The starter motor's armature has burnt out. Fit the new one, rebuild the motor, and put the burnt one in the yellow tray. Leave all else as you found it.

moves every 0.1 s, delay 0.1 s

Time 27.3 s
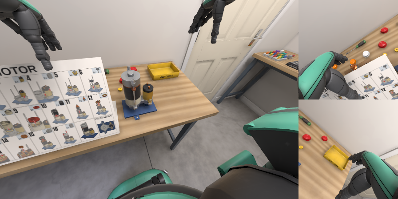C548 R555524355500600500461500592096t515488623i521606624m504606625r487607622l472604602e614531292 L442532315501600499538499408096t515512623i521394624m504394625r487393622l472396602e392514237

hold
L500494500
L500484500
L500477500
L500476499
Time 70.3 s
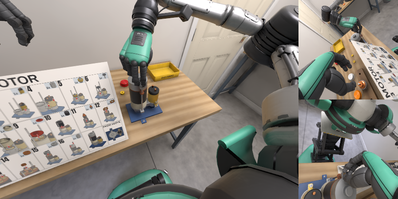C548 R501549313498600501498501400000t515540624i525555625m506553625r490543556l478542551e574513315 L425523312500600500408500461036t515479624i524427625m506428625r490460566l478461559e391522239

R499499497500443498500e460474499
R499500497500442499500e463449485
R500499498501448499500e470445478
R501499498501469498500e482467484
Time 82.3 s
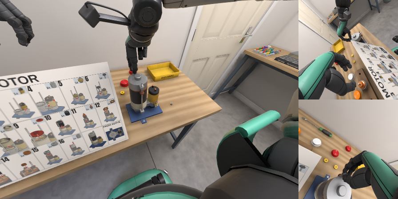C548 R493550332501600500452501588001t516539624i524555625m506554624r490542557l478541552e592499302 L425523312500600500408500461036t515479624i524427625m506428625r490460566l478461559e391522239

R501499502500448501500t498509497r500501499
R500499503500449501500
R500499503499448501500e498535515
R500499503499447501500
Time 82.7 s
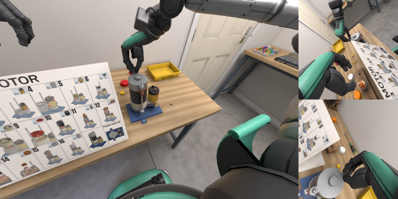C548 R493550333502600501407501538001t516539624i524555625m506554624r490543556l478542551e597508303 L425523312500600500408500461036t515479624i524427625m506428625r490460566l478461559e391522239

R500500503498444501500
R498500503499441501500t498509497i499494498
R497500502499439501500
R497500501499439500500
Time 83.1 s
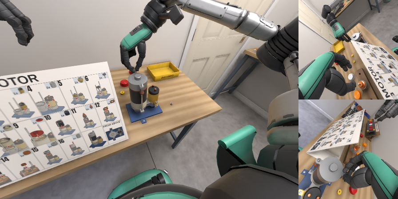C548 R493550333501600501409501459000t515539624i524556625m506554624r490543556l478542551e588517311 L425523312500600500408500461036t515479624i524427625m506428625r490460566l478461559e391522239

R497500500498439500500e442499516
R497500500498441500500
R497500499499450500500e453496505
R498500498499459499500e462487500
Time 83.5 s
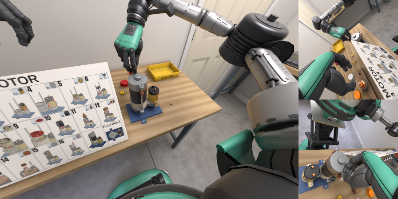C548 R493550333499600501483500401000t515540624i524555625m506554624r490543556l478542551e562518318 L425523312500600500408500461036t515479624i524427625m506428625r490460566l478461559e391522239

R498500498500463499500e468466492 Le500500500
R498500498500463499500e468450483
R498500498500462500500e465447476
R499499499500462500500e466454473
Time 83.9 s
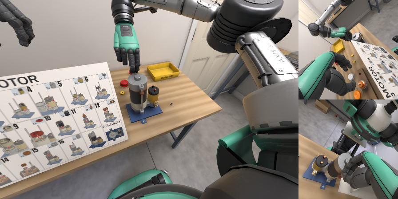C548 R492550333499600500537500407000t514539624i524555625m506553624r490543556l478542551e548500312 L425523312500600500408500461036t515479624i524427625m506428625r490460566l478461559e391522239

R500499499500473499500e476473481
R500499499500488499500
Rt502510497m500496499
Rt502509497i498495499m500497499
